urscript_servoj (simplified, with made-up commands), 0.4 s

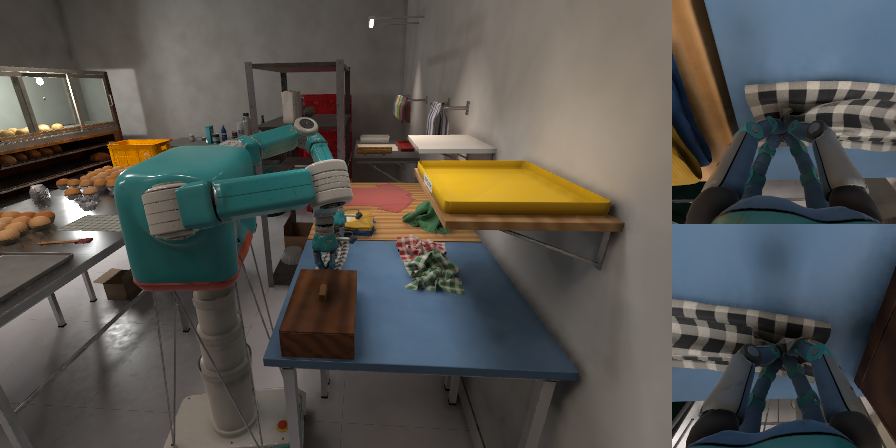R joints 101 14 -100 95 -85 62 63, 351 38 21, 0 -1 -100, -82 -57 0, 0, tips 0 -8 123, 10 0 123, 0 4 124, -10 0 122. L joints 93 61 -109 117 -92 57 17, 396 241 22, 0 0 -100, 57 -82 0, 6, tips 0 8 123, 7 0 123, 0 -11 123, -8 0 123. Torso joints 406. Base. Camera 327 -928 567, 6 92 -38, 100 -7 -2
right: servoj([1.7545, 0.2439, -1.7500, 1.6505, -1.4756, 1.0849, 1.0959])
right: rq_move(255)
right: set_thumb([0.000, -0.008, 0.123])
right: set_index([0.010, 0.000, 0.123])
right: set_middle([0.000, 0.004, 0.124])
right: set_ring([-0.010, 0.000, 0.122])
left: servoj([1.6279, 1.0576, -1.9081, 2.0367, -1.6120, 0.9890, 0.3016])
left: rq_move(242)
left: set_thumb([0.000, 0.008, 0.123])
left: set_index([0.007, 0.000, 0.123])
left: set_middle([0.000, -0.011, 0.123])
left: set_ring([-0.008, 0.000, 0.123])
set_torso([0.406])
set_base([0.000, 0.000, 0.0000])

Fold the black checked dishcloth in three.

right: servoj([1.7509, 0.2424, -1.7528, 1.6488, -1.4783, 1.0828, 1.0961])
right: set_thumb([0.000, 0.015, 0.105])
right: set_index([-0.023, 0.000, 0.094])
right: set_middle([0.000, -0.026, 0.092])
right: set_ring([0.021, 0.000, 0.095])
left: servoj([1.6202, 1.0536, -1.9109, 2.0328, -1.6204, 0.9848, 0.3039])
left: rq_move(255)
left: set_thumb([0.000, -0.016, 0.104])
left: set_index([-0.023, 0.000, 0.095])
left: set_middle([0.000, 0.023, 0.094])
left: set_ring([0.025, 0.000, 0.093])
set_base([0.000, 0.000, -0.0002])
